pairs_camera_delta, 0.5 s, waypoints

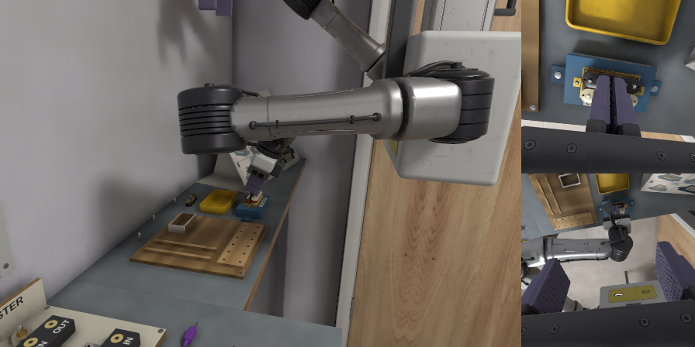R -99 -370 786, -3 95 31, 22 -30 93, 94. L -19 36 910, -38 85 37, 22 -31 92, 3. Base. Camera 381, 3 -95 -31

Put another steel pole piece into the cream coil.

L: position x=+0 y=+2 z=+1 grip=+10 | base forward=+0 left=+0 turn_left=+0.0
